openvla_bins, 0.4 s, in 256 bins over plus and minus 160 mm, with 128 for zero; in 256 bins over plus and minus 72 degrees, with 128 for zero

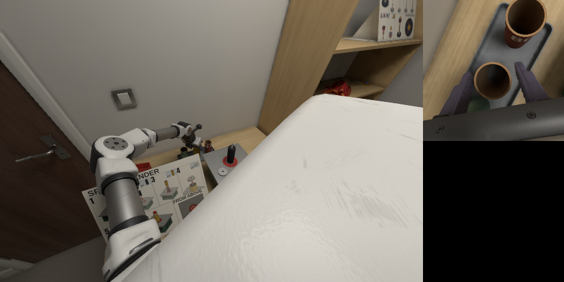R -94 40 894, 19 45 87, 90 29 -34, 59. Base. Camera 705, 0 -75 -66

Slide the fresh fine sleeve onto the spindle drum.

128 132 131 128 128 128 128 128 128 128
